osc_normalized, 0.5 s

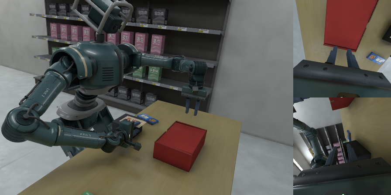R 311 -67 78, 0 99 -11, 2 -11 -99, 30. L 518 77 166, 1 1 -100, -100 1 -1, 30. Base. Camera 710 -808 534, -41 84 -34, 88 47 9

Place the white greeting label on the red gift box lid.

[0.002, 0.070, -0.001, 0.000, 0.003, 0.002, 1.00, 0.003, 0.009, 0.006, 0.000, 0.000, 0.000, 0.45, 0.000, 0.000, 0.000]
